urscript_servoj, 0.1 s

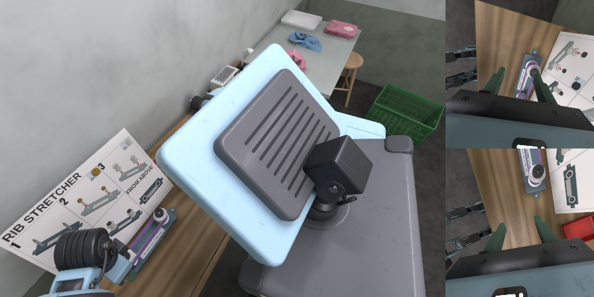R joints 117 36 -83 119 -87 78 2, 426 -63 164, 5 30 -95, 99 -15 1, 60. L joints 122 47 -88 108 -84 95 143, 486 225 163, 0 0 -100, 99 -13 0, 60. Torso joints 407. Base. Camera 206 223 827, 23 -55 -80, -92 -39 0
servoj([2.0444, 0.6370, -1.4434, 2.0831, -1.5150, 1.3689, 0.0299]) # right
rq_move(116) # right
servoj([2.1362, 0.8261, -1.5412, 1.8778, -1.4724, 1.6501, 2.4982]) # left
rq_move(116) # left
set_torso([0.407])
set_base([0.000, 0.000, 0.0000])

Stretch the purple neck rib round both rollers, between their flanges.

halt
